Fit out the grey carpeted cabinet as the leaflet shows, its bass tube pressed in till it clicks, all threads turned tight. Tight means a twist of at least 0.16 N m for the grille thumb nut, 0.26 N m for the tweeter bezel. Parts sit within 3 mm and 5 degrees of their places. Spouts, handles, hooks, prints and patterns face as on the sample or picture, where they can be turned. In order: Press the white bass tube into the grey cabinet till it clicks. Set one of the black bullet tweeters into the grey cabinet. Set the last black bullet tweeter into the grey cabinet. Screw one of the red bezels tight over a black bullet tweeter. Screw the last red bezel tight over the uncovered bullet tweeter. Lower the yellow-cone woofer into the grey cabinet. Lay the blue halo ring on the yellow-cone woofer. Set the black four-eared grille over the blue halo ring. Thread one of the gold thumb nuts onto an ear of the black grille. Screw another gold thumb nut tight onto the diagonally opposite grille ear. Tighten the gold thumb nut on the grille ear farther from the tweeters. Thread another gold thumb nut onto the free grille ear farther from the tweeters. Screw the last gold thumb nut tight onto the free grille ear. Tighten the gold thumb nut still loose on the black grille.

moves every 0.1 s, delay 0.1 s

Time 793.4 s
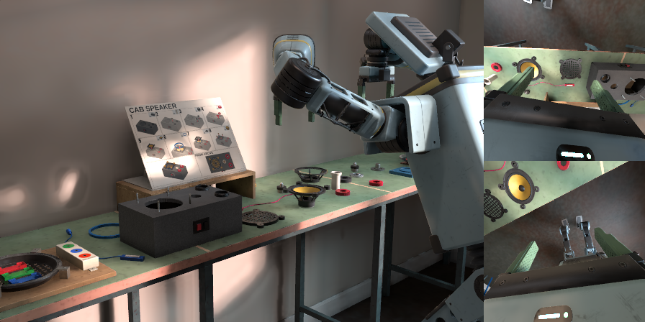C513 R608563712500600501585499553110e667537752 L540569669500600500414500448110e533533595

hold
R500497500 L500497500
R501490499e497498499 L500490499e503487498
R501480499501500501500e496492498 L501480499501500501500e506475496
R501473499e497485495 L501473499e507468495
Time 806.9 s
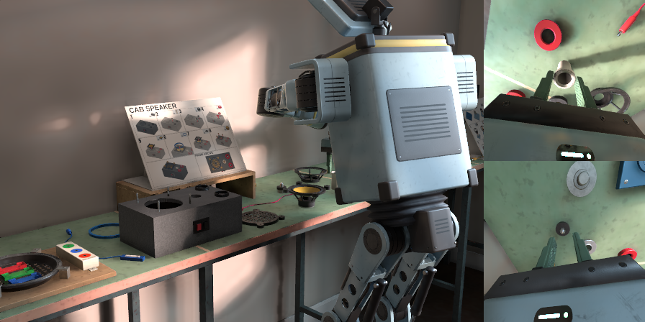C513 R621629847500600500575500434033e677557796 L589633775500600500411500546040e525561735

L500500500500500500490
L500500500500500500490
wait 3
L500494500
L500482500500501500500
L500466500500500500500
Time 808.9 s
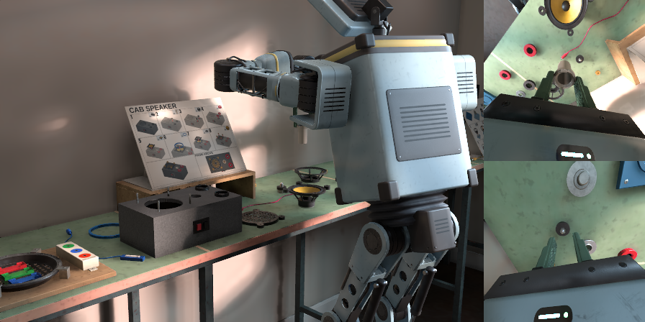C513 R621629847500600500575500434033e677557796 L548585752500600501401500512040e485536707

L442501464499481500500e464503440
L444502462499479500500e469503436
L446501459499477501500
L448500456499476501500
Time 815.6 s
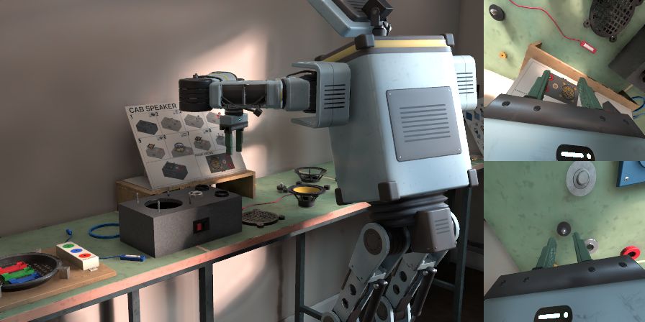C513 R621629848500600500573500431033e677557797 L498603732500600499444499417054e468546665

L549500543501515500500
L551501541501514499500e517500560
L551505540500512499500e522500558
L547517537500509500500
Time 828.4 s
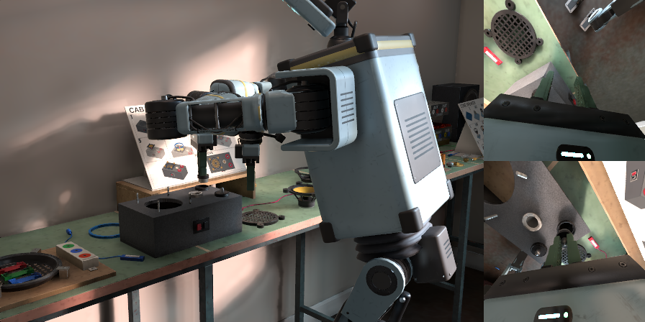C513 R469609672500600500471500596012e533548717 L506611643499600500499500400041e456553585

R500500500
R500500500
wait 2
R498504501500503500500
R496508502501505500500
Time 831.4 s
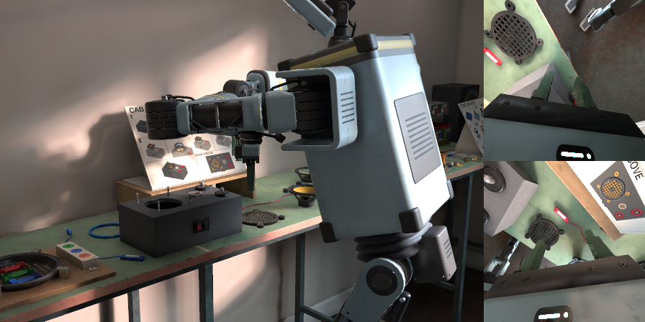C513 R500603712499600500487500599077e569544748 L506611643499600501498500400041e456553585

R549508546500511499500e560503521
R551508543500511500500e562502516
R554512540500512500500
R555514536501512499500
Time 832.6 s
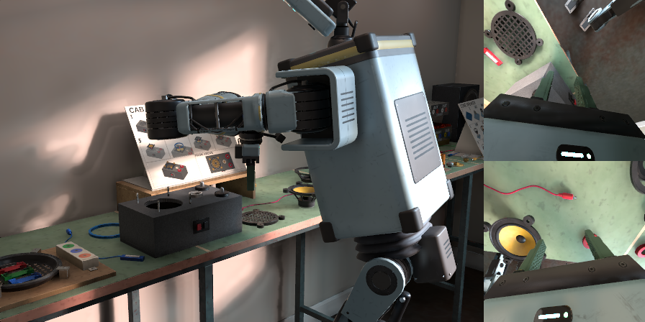C513 R576627752500600500551500586077e646546744 L506611643499600500498500400041e456553585

R554521517500520500500e535495476
R542516514500516500500e527498480
R528511509500511500500
R514505505500506500500
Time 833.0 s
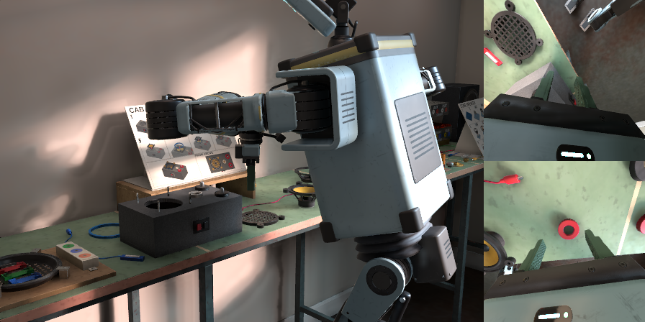C513 R591632757499600500567500574077e658545736 L506611643499600500498500400041e456553585

hold
R500500500
hold
hold
R498509499500502499500
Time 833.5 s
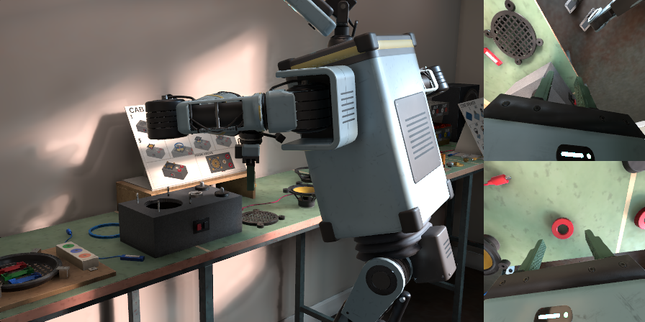C513 R593633758500600500569500573077e659544735 L506611643499600500498500400041e456553585

R497520498500504499500
R497528499500506500500
R499531500500506500500
R500524500
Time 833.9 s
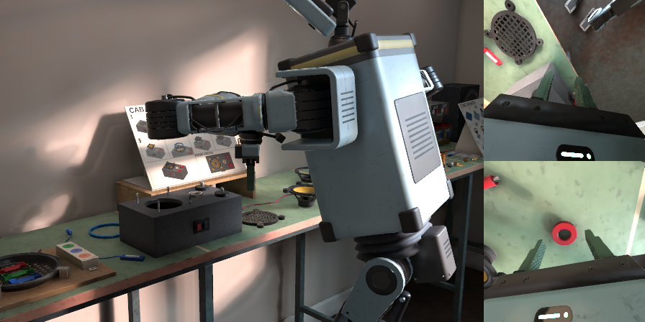C513 R592644757501600500574500567077e653546740 L506611643499600500498500400041e456553585

R500515500
R500507500
hold
hold
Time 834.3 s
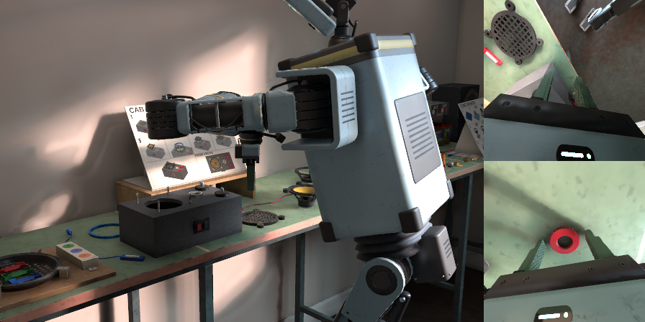C513 R592648757501600500574500567077e651547741 L506611643499600500498500400041e456553585

R500500500500500500460 L497502495500491500500
R500500499500500500460 L493505489500481500500
R500500499500500500460 L488509482500471500500
R500499499500500500460 L485511477500463500500
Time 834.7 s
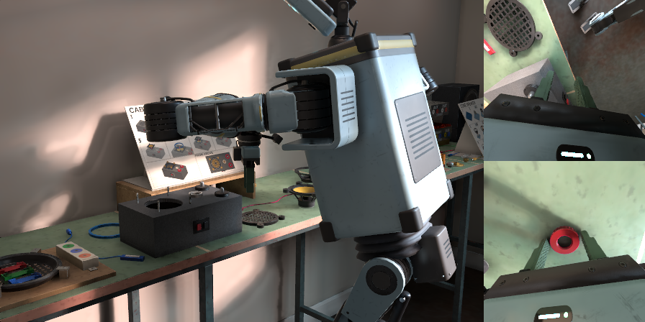C513 R592648757501600500574500567053e651547741 L504613639499600500523500403041e455555580

R500499500500500500490 L484512474500458500500
R500498500500500500490 L484512474500456500500
R500488500500500500490 L484512474500455500500e500507462
R500474500500499500500 L483512474500454500500e502505462
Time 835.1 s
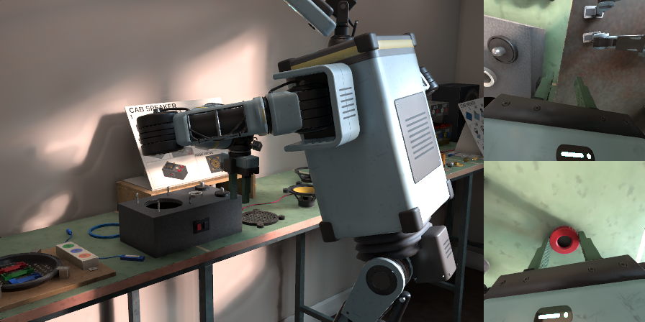C513 R592646757501600500574500567052e653546740 L497618628500600500577500436041e454559564

R500457500500497500500 L484511474500454500500e504506462
R500444499500496500500 L484511475500454500500e506507463
R497436497500495500500 L485511476500455500500e507506464
R491435495500493500500 L485512476500455500500e509505465
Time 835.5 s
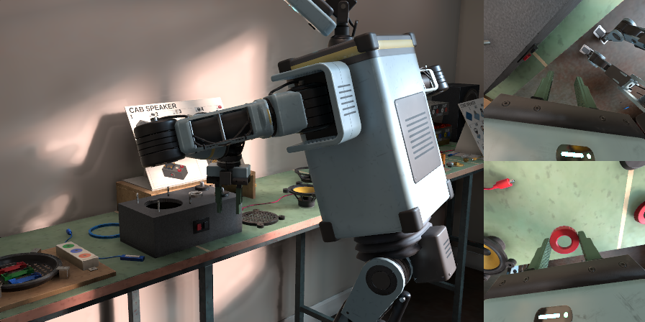C513 R591624756500600501571500571052e661543733 L490623617500600500600500499041e457562548

R478441489499487499500 L484512476500455500500e510503466
R465450483499482499500 L484511476500455500500
R452467477499478500500 L485511477500456500500
R443482472500474500500 L487509479500459501500
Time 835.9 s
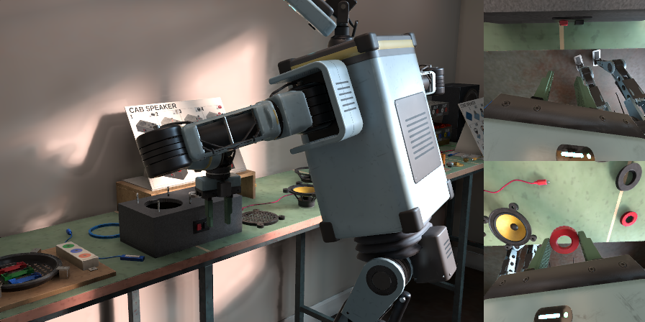C513 R578602750500600500552500586052e654544739 L483628607500600500579500561041e462563534

R438494470500473500500 L490508483500468501500
R438499470499475500500 L492505489500477500500
R439501468499476500500e432502526 L496503494500488500500
R441501466500477501500 L499501498500496500500
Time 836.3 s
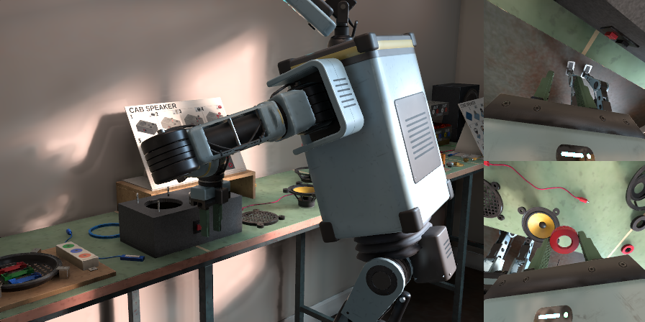C513 R551601736501600500516500599052e627546753 L480630602500600500553500585041e465563527

R442499463500479501500 L500500500
R445500460499480501500
R448500457499480501500
R450500454500481501500e431499493
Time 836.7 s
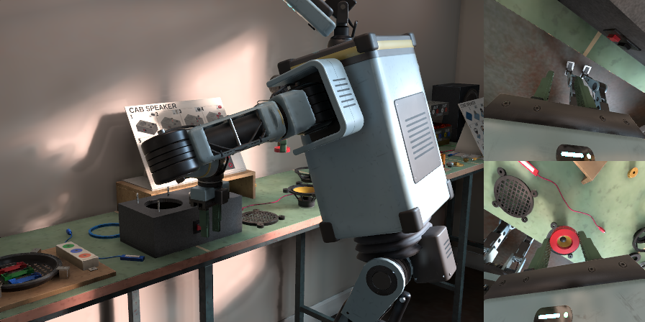C513 R528601720500600500485500599052e596547756 L480630602500600500552500585041e465563527

R453500450500482500500e431498486
R456500448500483500500e435499481
R459499445499484501500
R463501443499484501500
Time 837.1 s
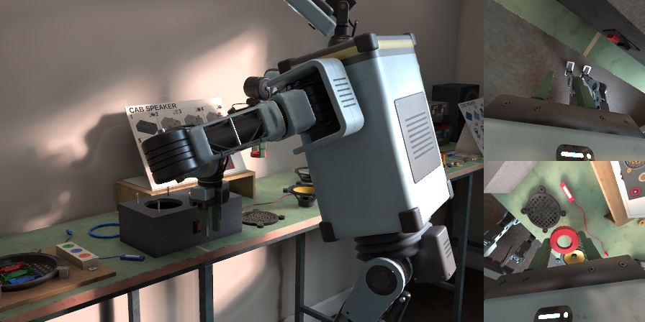C513 R509601697501600500460500592052e567546747 L480630601500600500552500585041e465563527

R465499442500485501500
R466500441500487500500
R466501441500490500500
R468505443499491501500
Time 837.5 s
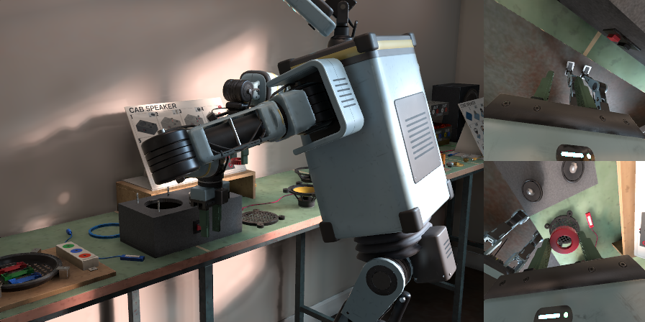C513 R494601672501600500443500582052e544547731 L480630601500600500552500585041e465563527

R472517451499493501500
R478529462500496501500
R488533478
R496528493
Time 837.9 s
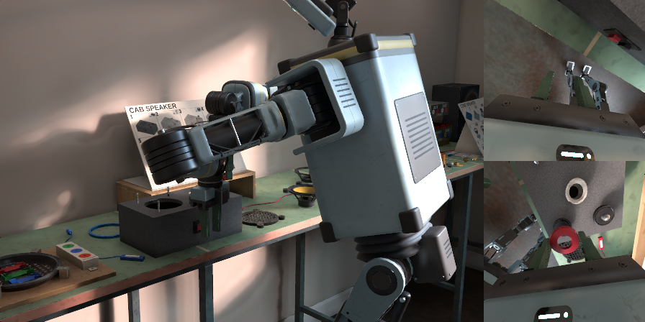C513 R484611655500600501437500578052e533553716 L480630601500600500552500585041e465563527

R500517501
hold
hold
hold
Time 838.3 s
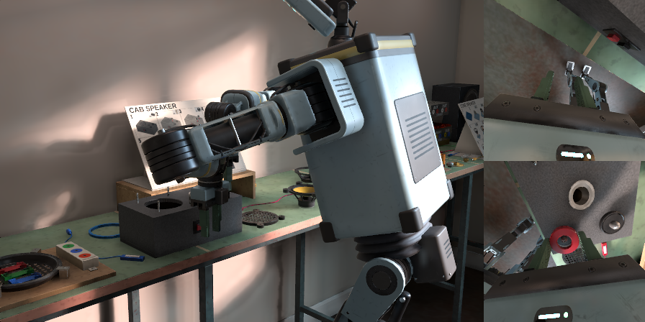C513 R484615655499600500437499578052e533555716 L480630602500600500552500585041e465563527

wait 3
R500505500500501499500
R500509501500502499500
R500511500
R500508500
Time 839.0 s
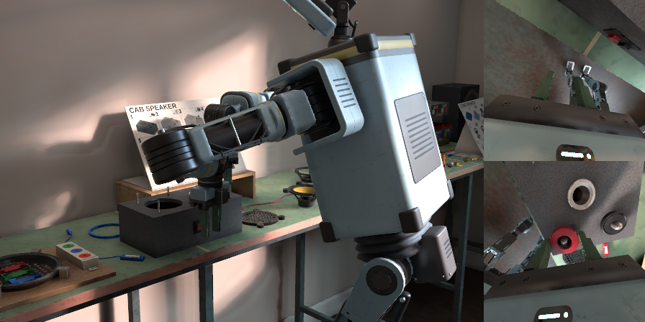C513 R484618656500600500439500579052e533556715 L480630601500600500552500585041e465563527

R499505501
hold
hold
R500503500499508500500
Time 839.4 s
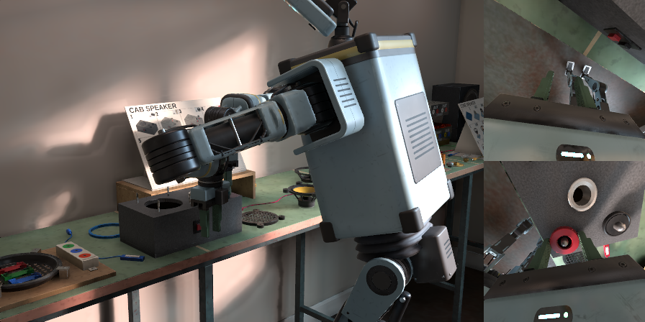C513 R484618656500600500439500579052e533557715 L480630601500600500552500585041e465563527

R500502500499519500500
R500502500500534499500
R500502500500547499500
R500502500500553499500
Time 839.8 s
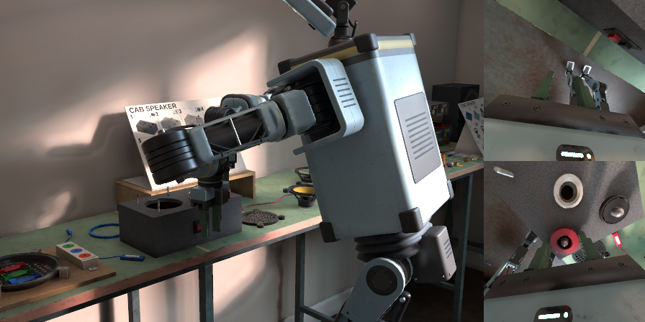C513 R484618656500600500480500598052e533558715 L480630602500600500552500585041e465563527

R500502500500554499500
R500502500500554499500
R500502500500555500500
R500502499500555500500
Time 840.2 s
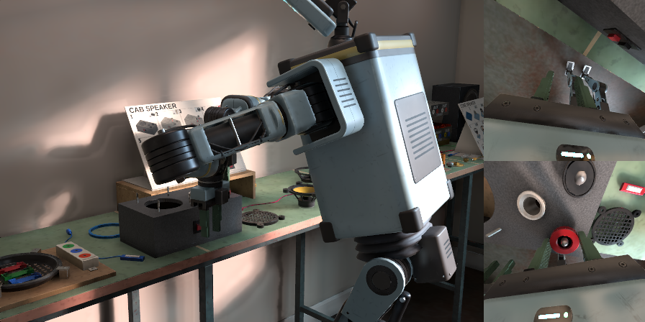C513 R484618656500600500556500583052e534560715 L480630602500600500552500585041e465563527

R500502499500554499500
R499502499500554499500
R499502499500554499500
R499502499500555499500
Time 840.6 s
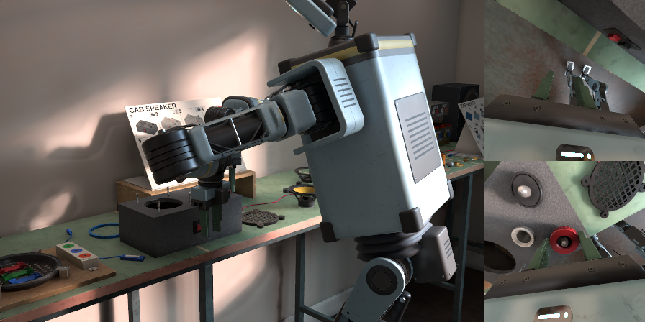C513 R485619656500600500598500519052e535563715 L480630602500600500552500585041e465563527

R499502499500554499500
R499502499500555498500
R498502499500555498500
R498502499500555498500
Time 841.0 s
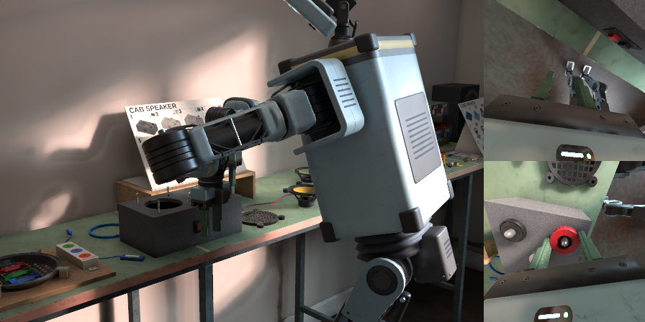C513 R485619656500600500582500443052e535566715 L480630602500600500552500585041e465563527

R498502499500555499500
R498502500499555499500
R497502500499554500500
R497502500500554500500
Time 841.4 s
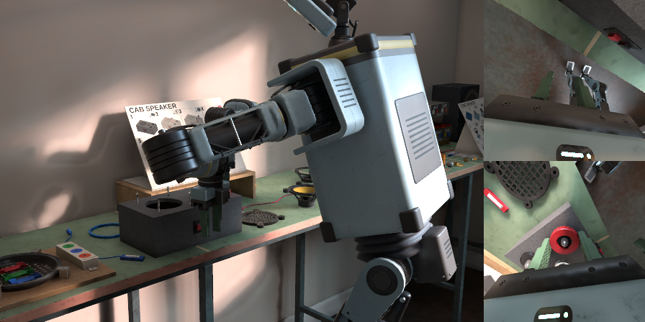C513 R485619656500600500517500401052e536569714 L480630601500600500552500585041e465563527

R497502501500554500500
R497502501500555500500
R497502501500555500500
R497503502500555500500
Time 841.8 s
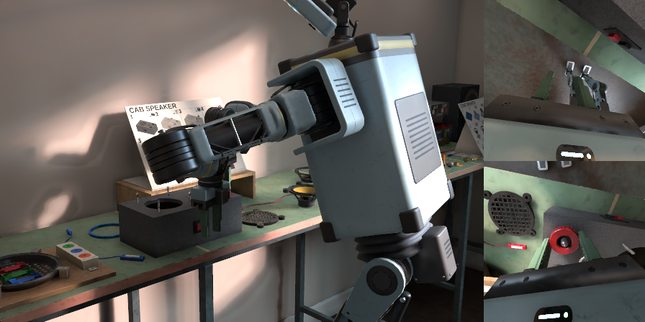C513 R485619655500600500442500419052e537574712 L480630601500600500552500585041e465563527

R498503502501555499500
R498503502501555499500
R498503502501555499500
R498503503501554499500
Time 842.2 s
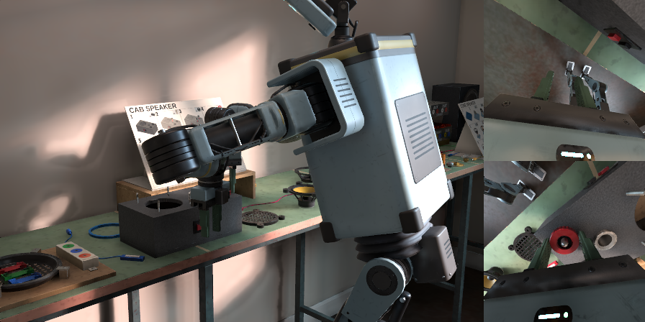C513 R485619655500600499401500485052e538579710 L480630601500600500552500585041e465563527

R499503503501551499500
R499503503501533498500
R499503503501513498500
hold
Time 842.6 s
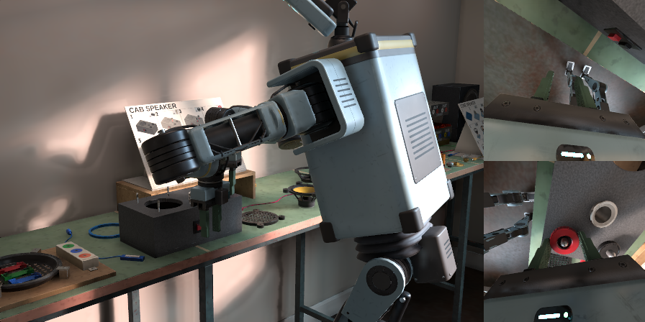C513 R484619655500600499405500532052e538582708 L480630601500600500552500585041e465563527

hold
R499500503500492499510
R499498503500482499509e497488506
R499498502500467500500e495480510
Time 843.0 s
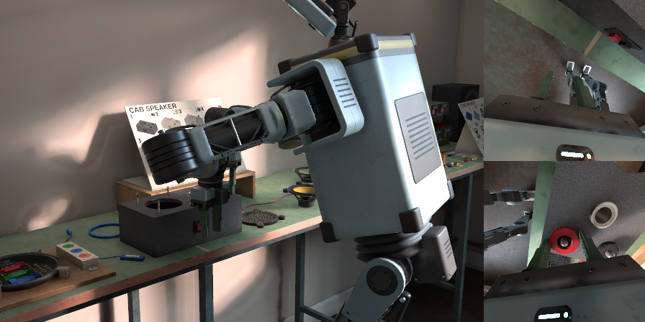C513 R484619656500600500402500521062e538580710 L480630602500600500552500585041e465563527

R500498500500453500500
R501499499500447500500
R500499499499446500500
R500501500499446500500
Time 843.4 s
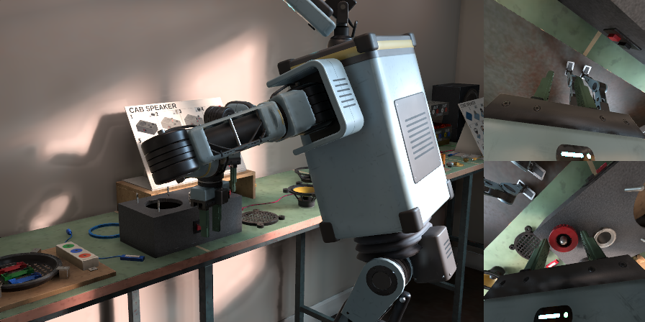C513 R484618656501600500419500441061e536573712 L480630601500600500552500585041e465563527

R500500500499446501500
R500500500500446501500 L500500500
R500500500500446501500
R500500500499446500500
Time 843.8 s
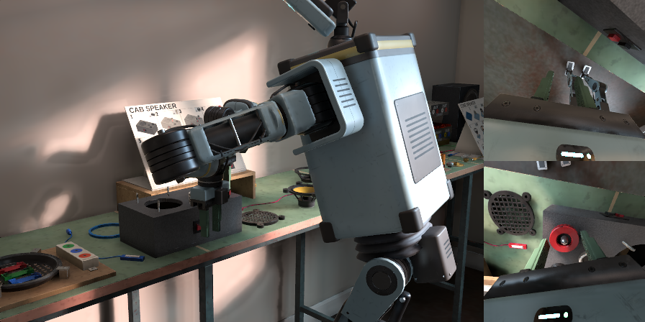C513 R484618656500600500476500403061e535569714 L480630602500600500552500585041e465563527

R500500500499446500500
R500500500499446501500
R500500500499446501500
R500500500500446501500
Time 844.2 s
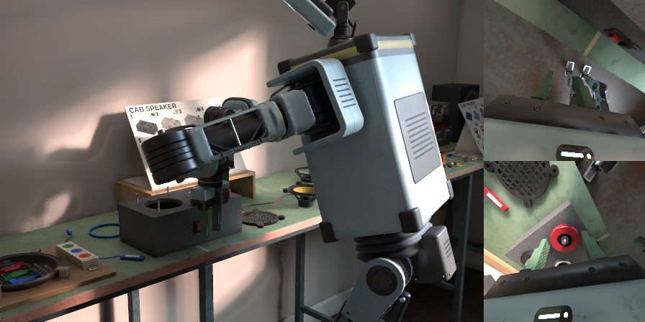C513 R484618656501600499553499415061e535565715 L480630602500600500552500585041e465563527

R500500500500446501500
R501500499500446500500
R500500500499446500500
R499500500499446501500
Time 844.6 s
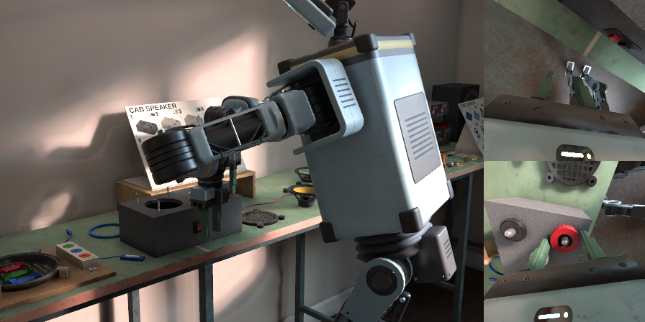C513 R484618656501600500598499479061e534562715 L480630601500600500552500585041e465563527

R500500500500446501500
R500499500500446500500
R500500499500446500500
R500500500499446501500
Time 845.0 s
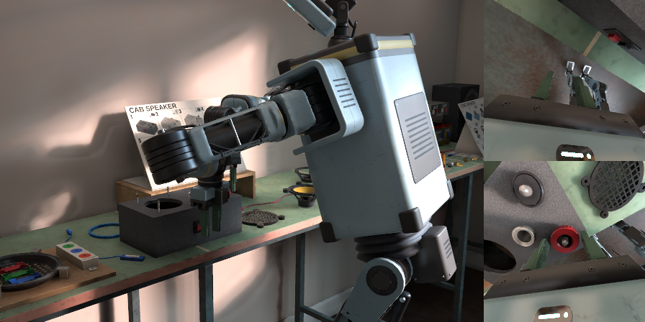C513 R484618656500600500583500556061e534559715 L480630602500600500552500585041e465563527

R501500500499446501500
R500500500500446500500
R500500500500446500500
R500500500500446500500
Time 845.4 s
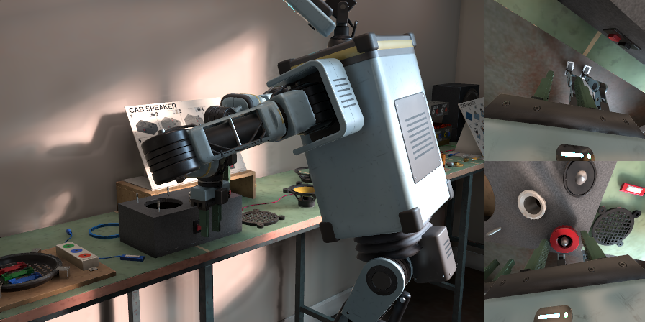C513 R484618656500600500518500598061e533557715 L480630602500600500552500585041e465563527

R500500500499445501500
R500500500499446501500
R500500500500449501500
R500500500500468500500
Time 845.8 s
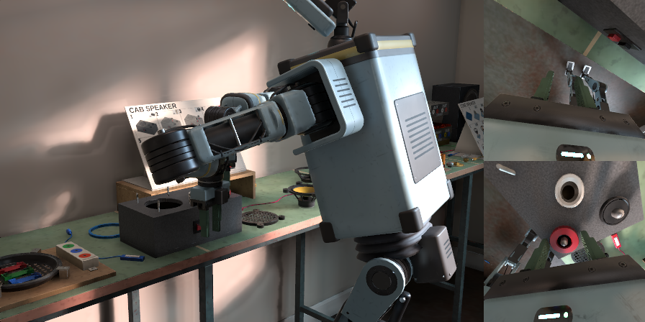C513 R484618656500600500443500582061e533555716 L480630602500600500552500585041e465563527

R500500500500488500500
R500500500
hold
R500500500500502500460
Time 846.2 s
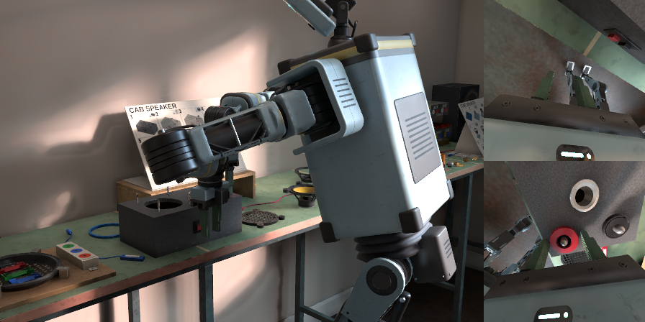C513 R484618656500600500435500576061e533555716 L480630602500600500552500585041e465563527

R500500500500509500460
R500500500500518500460
R500500500500533499490
R500500500500547499490
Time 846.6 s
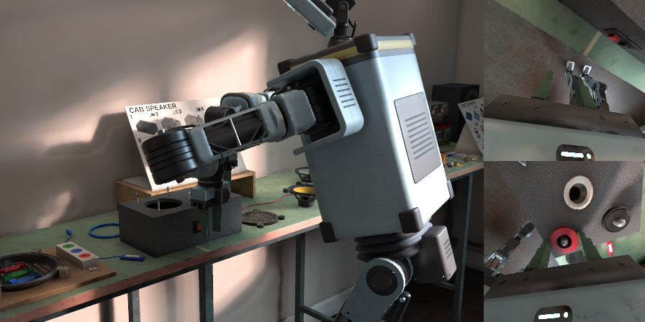C513 R484618656500600500458501591052e533555716 L480630602500600500552500585041e465563527

R500500500501553499490
R500500500501554499500
R500500500501555499500
R500500500501554499500
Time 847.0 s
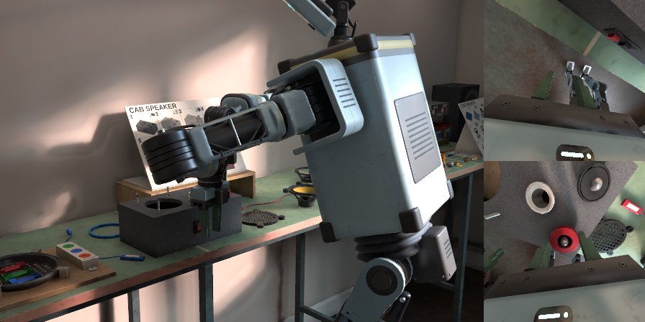C513 R484618656500600499535500594052e534557716 L480630602500600500552500585041e465563527

R500500500501554499500
R500500500501554499500
R500500500501555499500
R499500499501554498500
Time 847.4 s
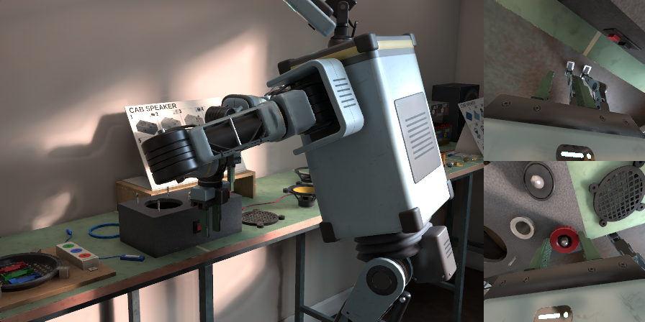C513 R485618656499600499592501540052e534559716 L480630602500600500552500585041e465563527

R499500499500554498500
R499500499500554498500
R499500499500555498500
R499500500500555498500
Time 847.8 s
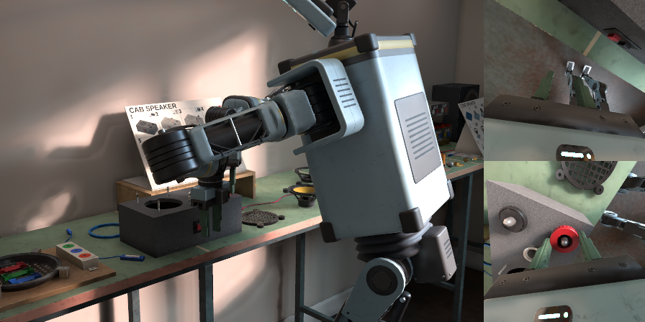C513 R485618656499600500592501462052e534562715 L480630602500600500552500585041e465563527

R499500500500554498500
R498500500499554499500
R498500500499555499500
R498500500499555499500
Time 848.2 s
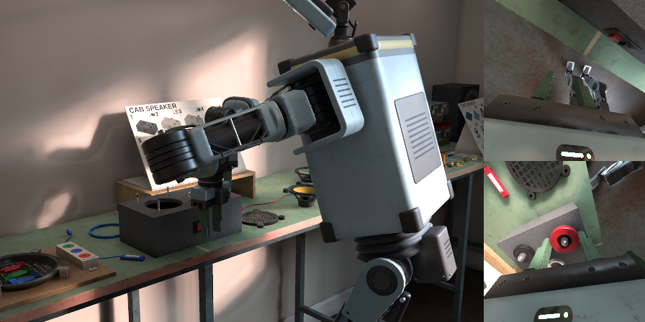C513 R485618656500600501537501407052e535565715 L480630601500600500552500585041e465563527

R498500500499555500500e503512498
R498500501500555500500
R498500501500554500500
R498500501500554500500
